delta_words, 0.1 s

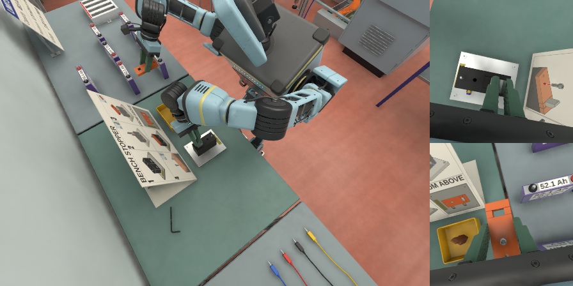R -300 617 643, -39 88 -26, -56 0 83, 39. L -78 704 332, 27 89 -36, -81 1 -59, 10. Base. Camera 810, -1 91 42, 100 1 0

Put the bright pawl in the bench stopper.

R right 0 close 39 L down 11 tipaway 0 close 10 B500500500
